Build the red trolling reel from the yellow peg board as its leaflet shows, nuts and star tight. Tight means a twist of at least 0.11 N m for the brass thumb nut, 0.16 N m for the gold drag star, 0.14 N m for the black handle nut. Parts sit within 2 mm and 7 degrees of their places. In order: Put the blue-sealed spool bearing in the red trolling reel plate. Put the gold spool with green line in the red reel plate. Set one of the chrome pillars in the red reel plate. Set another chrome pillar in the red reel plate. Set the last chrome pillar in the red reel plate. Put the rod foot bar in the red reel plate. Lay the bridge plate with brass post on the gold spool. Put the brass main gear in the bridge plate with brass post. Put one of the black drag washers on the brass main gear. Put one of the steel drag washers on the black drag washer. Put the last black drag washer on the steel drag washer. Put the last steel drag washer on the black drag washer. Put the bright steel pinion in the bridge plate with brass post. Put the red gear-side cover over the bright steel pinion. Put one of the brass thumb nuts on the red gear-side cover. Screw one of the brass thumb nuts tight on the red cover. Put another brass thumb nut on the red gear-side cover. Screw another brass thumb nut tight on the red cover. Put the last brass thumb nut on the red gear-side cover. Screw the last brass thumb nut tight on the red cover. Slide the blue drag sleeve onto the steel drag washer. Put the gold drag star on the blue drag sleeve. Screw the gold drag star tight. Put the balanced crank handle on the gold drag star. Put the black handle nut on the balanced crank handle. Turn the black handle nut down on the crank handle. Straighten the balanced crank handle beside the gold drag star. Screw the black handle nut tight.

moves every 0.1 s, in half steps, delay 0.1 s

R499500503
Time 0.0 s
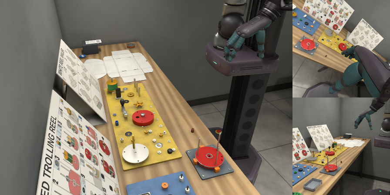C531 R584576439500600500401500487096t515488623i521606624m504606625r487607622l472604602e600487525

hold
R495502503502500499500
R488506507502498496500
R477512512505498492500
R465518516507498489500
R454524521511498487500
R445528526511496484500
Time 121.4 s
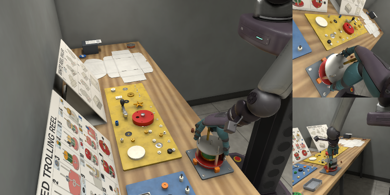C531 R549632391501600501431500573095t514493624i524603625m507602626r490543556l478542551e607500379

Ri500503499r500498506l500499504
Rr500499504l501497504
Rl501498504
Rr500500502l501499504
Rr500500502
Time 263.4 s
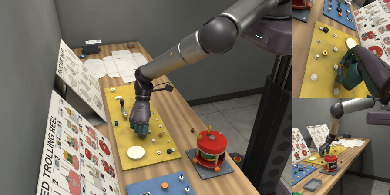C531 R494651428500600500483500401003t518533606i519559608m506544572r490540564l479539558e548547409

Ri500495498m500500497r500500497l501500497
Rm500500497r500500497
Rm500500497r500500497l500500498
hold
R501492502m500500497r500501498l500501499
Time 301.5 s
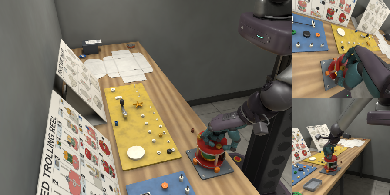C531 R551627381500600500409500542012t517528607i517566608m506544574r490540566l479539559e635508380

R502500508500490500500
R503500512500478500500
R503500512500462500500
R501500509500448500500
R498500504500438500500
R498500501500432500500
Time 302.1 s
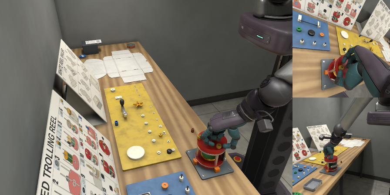C531 R552627382500600500403500525012t517528607i517566608m506544574r490540566l479539559e634507380

R500498500498434501500
R503498501498440501500
R501498502498452501500
R501500502500464500500
hold
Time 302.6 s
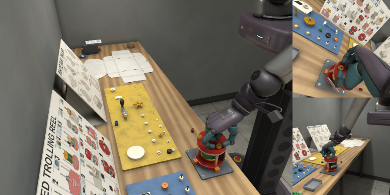C531 R551627382500600500402500481012t517528607i517566608m506544574r490540566l479539559e628504379

R501500502500490500500
hold
hold
hold
Rt501505500i501495500
hold
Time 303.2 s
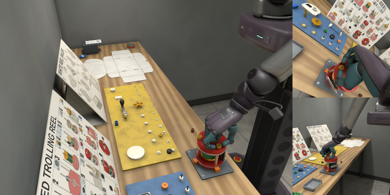C531 R552627382500600500404500472012t517528607i517566608m506544574r490540566l479539559e627504379

Ri500495500
Rt500498500i500495500
Rt500497500i501495500
Ri501495500
Rt500504498i501496498
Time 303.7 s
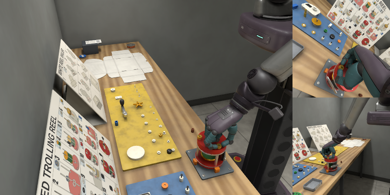C531 R551627382500600500404500472006t518530607i518559608m506544574r490540566l479539559e627504379

R501498502t501514493i502489492m500500497r500500498l500500498
Rt503522488i504482486r500500497
Rt502517491i503484488m500500497l501500497
Rt502512494i503487492m500500497r500500497
Rt502514492i503485489m500500497r500500497l501501498
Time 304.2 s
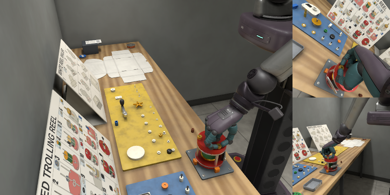C531 R551627382500600500404500472003t518533606i519558608m507544571r490540563l479539557e626504379

Rt501510494i502488492m500500497l501500498
Rm500500497r500500497l500500498
Rt501513493i503485490m500500497l500500498
Rt502515491i504483488m500500497r500501497l500500498
R499500503500502500500t501514492i503484489m500500497l500501498
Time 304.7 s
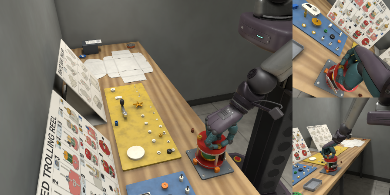C531 R552627382500600500404500472003t518533606i519558608m507544566r491540559l479540554e627504379

R501500502500514500500t501509494i502488492m500500497r499501497l500501498
R501500502500526500500t501509495m500501498r499501498
R501500502500536500500t501511493i502486490l500501499
R500500500499540498500t501514492i501484489r500502500
R501500502500542500500t502516490i502482487
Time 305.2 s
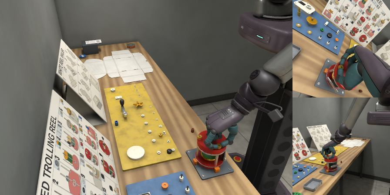C531 R552627382500600500401500483003t517533606i520558608m507545562r490541556l478541551e629504379

R499500503500542500500t504518488i504480485
R500500504500542500500t505520487i504479483
R500500504500542500500
R501500506500542500500
R501500506500542500500
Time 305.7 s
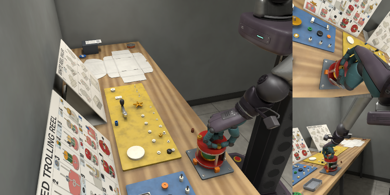C531 R552627381500600500401500512003t513534606i519558608m507545562r490543556l478541551e634506380

R501500506500534500500
R502500508500526500500
R501500509500520500500
R501500509500516500500t510520486i504479484
R501500509502516499500
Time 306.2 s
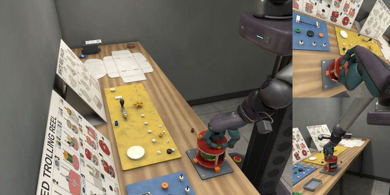C531 R551627381499600499406500534003t512534606i519558608m507545562r490543556l478541551e637509380

R502500508502514499500e492502498
Re495500499
R502500508500506500500
hold
Rt511520486i504479484
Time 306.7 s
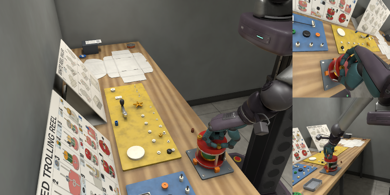C531 R552627381499600500409500541002t512534606i520558609m507545562r490543556l478541551e636509380

hold
hold
R501498502500500500500
hold
hold
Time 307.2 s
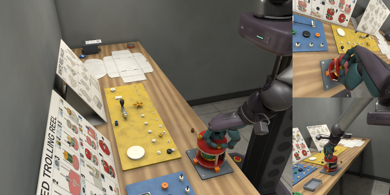C531 R551627381499600500409499541003t513534607i519558609m507545562r490543556l478541551e636509380

hold
hold
Rt510521486
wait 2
Rt507516490i503484489
Rt502505498i501495498
Rt500499500i500501500
Rt499496501i499504500
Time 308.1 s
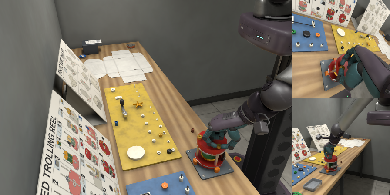C531 R551627381499600500409500541003t515534607i519558609m507545562r490543556l478541551e636509380

Rt499494501i499507500m500500501
Rt501493500i499507499m500499505r500498504l501498503
Rt502498499m500498507r500499504l500498505
Rt502500499i499501499m500498508r500498507l500499504
Rm500500506l500500502
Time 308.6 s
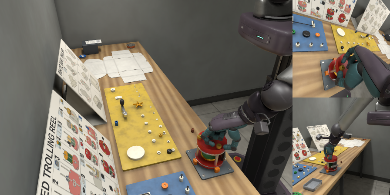C531 R552627381499600500409499541013t516527607i518566608m507543568r490541560l478539555e636509380

Rt501501500m500501504r500499505l500500502
Rr500500502
Rm500500502r500500502l500500502
hold
Rl501500502
Rt500499500i500501500
R500492504
R500482507500502500500
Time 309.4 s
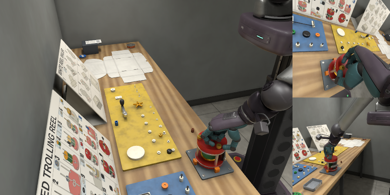C531 R552627381499600500409499541011t517528607i517566608m507543574r490540566l479539559e636509380

R499466510
R496452512
R480446526500496500500
R456450547500492500500
R432468569500486500500
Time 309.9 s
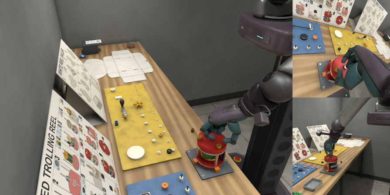C531 R551620383499600500409499541012t517528607i517567608m507543574r490540566l479539559e636503381

R416490585500482500500
R408508592499480498500
R404516597500480500500
R404518597500482500500
R405520599500482500500
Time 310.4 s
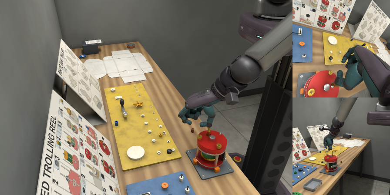C531 R534618399500600500405500530012t517528607i517567608m507543574r490540566l479539559e613496380

R409526594500482500500
R415536588500482500500
R427550576498484501500e378548526
R440564564498488501500
R458576546498492501500
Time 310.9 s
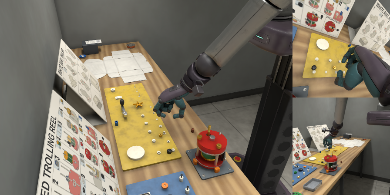C531 R515624417500600500402500518012t517528607i517567608m507543574r490540566l479539559e581500385

R475582532500494500500
R487576517
R496564509
R500544504
hold
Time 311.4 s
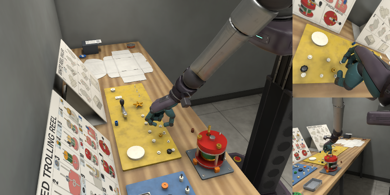C531 R509640424500600500401500514012t517528607i517567608m507543574r490540566l479539559e571516387

hold
hold
hold
R501514502
R501528502
